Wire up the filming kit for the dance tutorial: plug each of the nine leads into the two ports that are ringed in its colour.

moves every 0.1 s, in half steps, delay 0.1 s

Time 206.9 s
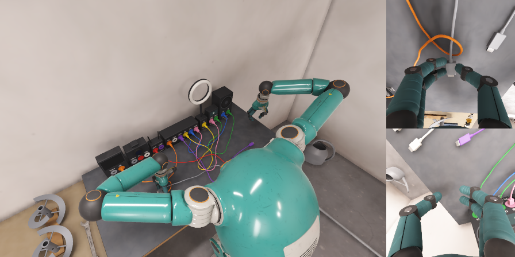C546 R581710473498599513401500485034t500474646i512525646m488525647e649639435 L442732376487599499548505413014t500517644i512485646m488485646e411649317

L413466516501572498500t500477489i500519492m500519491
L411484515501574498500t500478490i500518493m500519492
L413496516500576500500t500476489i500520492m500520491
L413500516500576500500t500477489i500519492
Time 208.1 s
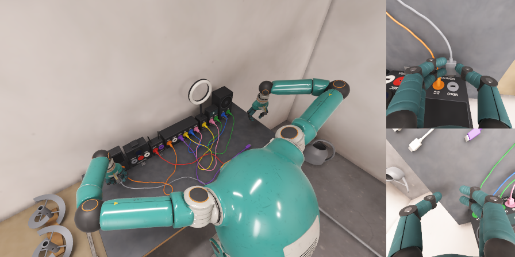C546 R581710473498599514401500485034t500474646i512525646m488525647e649640435 L386727387498599513417505445014t500517644i512485646m488485646e412649311

L490506511
L496502505
hold
hold
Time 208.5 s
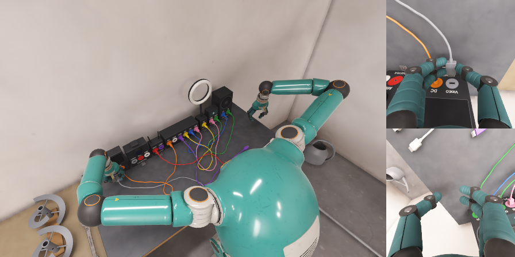C546 R581710473498599513401500485034t500474646i512525646m488525647e649640435 L382729389497599514414505448014t500517644i512485646m488485646e411651315

hold
L500500500
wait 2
L490502511502502496500
L482504520501504494500
L480506524
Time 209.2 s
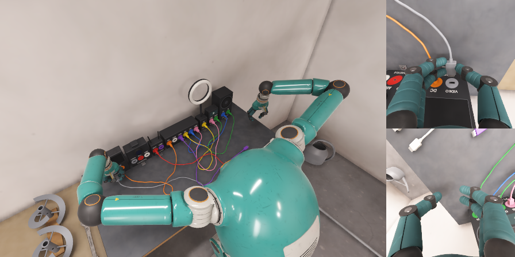C546 R581710473498599513401500485034t500474646i512525646m488525647e649640435 L381729390498599514414505449014t500517644i512485646m488485646e411652316

L483508523501502498500
L488510516
L492514512
L493510510
